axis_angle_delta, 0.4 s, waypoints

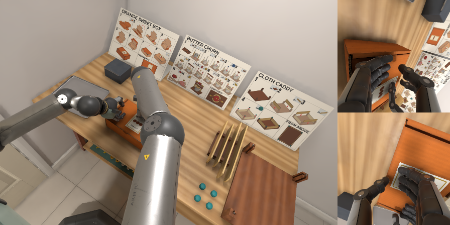R 667 91 95, 17 7 -98, -91 -37 -19, 20, tips 0 -19 145, 23 18 146, 0 18 146, -23 18 146. L 607 195 97, 67 -5 -74, 74 15 66, 17, tips 0 20 145, 23 -11 144, 0 -15 146, -23 -18 147. Base. Camera 193 -161 828, 59 17 -79, 49 -85 19

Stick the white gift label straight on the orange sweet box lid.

right position: -0.1 0.6 -0.6; rotation: 0.46 -0.89 -0.02 2.6; gripper: 2.6; thumb: 0.0 0.0 0.0; index: 0.0 1.0 0.4; middle: 0.0 0.6 0.2; ring: 0.0 0.1 0.1
left position: 0.2 0.2 -0.8; rotation: 0.54 -0.42 -0.73 0.5; gripper: 2.3; thumb: 0.0 0.0 0.0; index: 0.0 -1.7 0.5; middle: 0.0 -0.6 0.2; ring: 0.0 -0.1 0.0
base: 0.0 0.0 0.0
